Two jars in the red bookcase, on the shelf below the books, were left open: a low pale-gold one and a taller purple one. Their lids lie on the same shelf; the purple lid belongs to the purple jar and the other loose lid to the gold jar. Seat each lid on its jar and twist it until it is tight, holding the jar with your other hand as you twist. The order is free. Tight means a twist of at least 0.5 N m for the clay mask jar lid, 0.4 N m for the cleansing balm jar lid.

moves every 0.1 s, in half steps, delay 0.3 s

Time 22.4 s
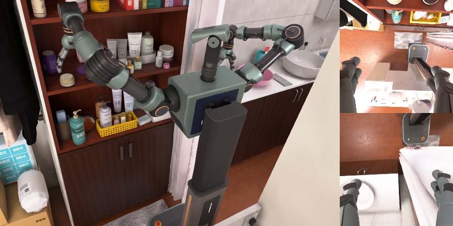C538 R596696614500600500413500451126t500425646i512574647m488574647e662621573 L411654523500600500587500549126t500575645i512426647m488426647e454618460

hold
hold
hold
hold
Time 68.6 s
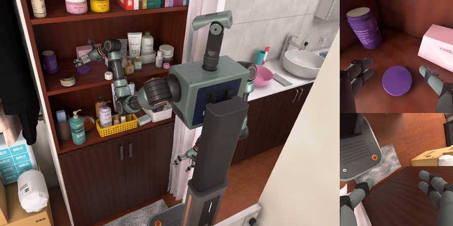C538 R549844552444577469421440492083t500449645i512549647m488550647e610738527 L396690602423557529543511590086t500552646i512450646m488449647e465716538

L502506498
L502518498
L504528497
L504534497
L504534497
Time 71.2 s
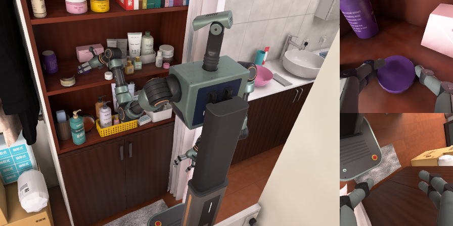C538 R549844552444577470421440492083t500449645i512549647m488550647e610738527 L396700602423557529543511590059t500542645i512474645m488458647e468721533

L474422486500496500500
L471422484
L459434482500496500500
L440450481500494500500
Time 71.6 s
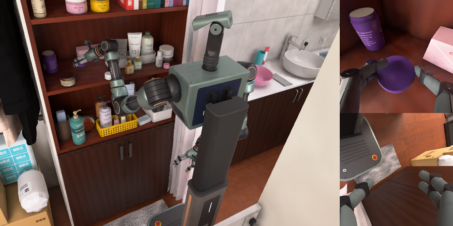C538 R549844552444577470421440492083t500449645i512549647m488550647e610738526 L391688600423557528541511591056t500541645i512478645m488458647e460714537

L428466481
L425476483500496502500
L437488487500496502500
L454494493500496502500
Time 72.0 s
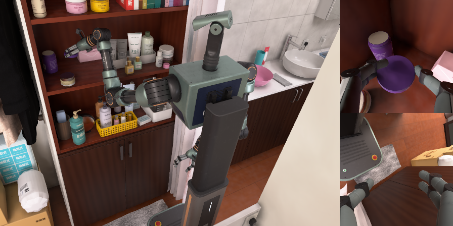C538 R549844552444577470421440492083t500449645i512549647m488550647e610738526 L381674597422558525538511592056t500541645i512478645m488458647e451702539

L479496497
hold
L506496499502500500500
hold
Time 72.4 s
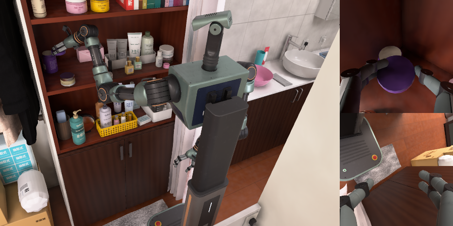C538 R549844552445577470420440492083t500449645i512549647m488550647e610738527 L366672594421557523535511593056t500541645i512478645m488458647e444695536

hold
L486498500
L470500501
L458500500
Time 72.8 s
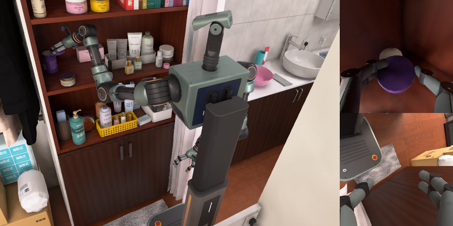C538 R549844552444577470421440492083t500449645i512549647m488550647e610738526 L366672594421557523535511593056t500541645i512478645m488458647e444695536

L453500499
L462496500
L476498500
L490502498
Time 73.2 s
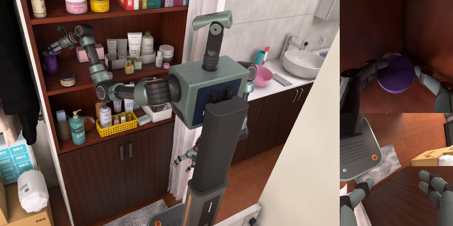C538 R549844552444577470421440492083t500449645i512549647m488550647e610738526 L359672595421558523535511593056t500541645i512478645m488458647e442692535

L500508498
L504510499
L504508499
L504506499
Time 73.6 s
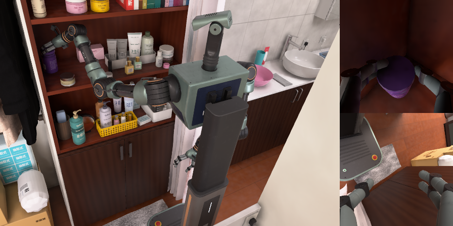C538 R549844552445577470420440492083t500449645i512549647m488550647e610738526 L353673595421557523535511593056t500541645i512478645m488458647e440689535

L504506497
L504504497
Lt500491499m500514499
Lt500497500m500505500
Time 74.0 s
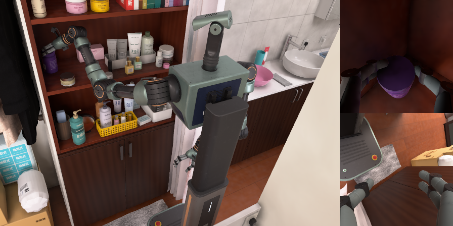C538 R549844552445577470420440492083t500449645i512549647m488550647e610738526 L353675595421557523535511593056t500541645i512478645m488458647e440690534

L502502500t500501500i500499500m500499500
L502500500t500502500i500498500m500498500
Lt500503500i500496500m500497500
L504498497503498506500t500504500i500495500m500496500
L504498497508498513500t500511500i500478501m500489500
L506500497511498521500t500508500i500476502m500492500
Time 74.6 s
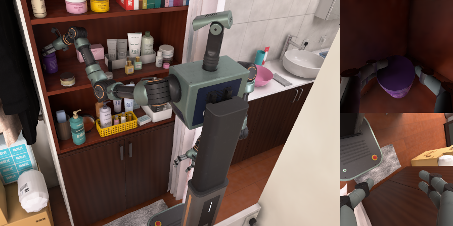C538 R549844552444577470421440492083t500449645i512549647m488550647e610738527 L353676595421557523535511593059t500543645i512477645m488456647e440691534

L505502495516496526500t500504500i500481501m500497500
L508504497519496530500i500490500m500501500
L506506497516496528500
L506518499511498521500
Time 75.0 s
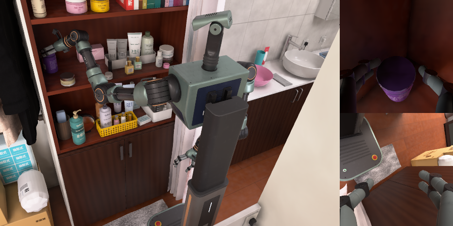C538 R549844552445577470420440492083t500449645i512549647m488550647e610738526 L353676595416549524533509594082t500552646i512459647m488448647e441696532

L504532499508500515500
L504546499508498513500
L504550497508498513500
L506544497508500511500
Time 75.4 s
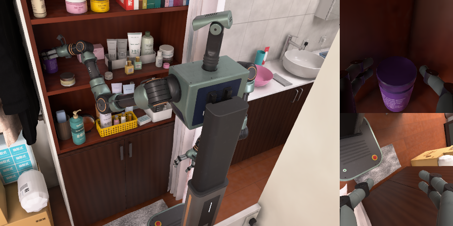C538 R549844552445577470420440492083t500449645i512549647m488550647e610738526 L353678594408529527529504596086t500552646i512450647m488448647e444706525

L504530497505500507500
L504514497503498504500
L504502499
hold
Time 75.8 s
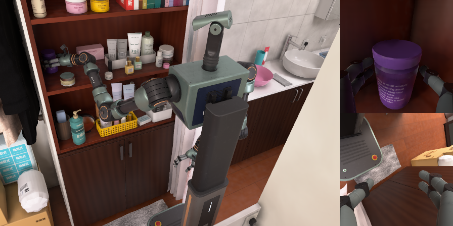C538 R549844552445577470420440492083t500449645i512549647m488550647e610738527 L353688594406520527528501596086t500552646i512449647m488448647e448714520

hold
hold
hold
hold
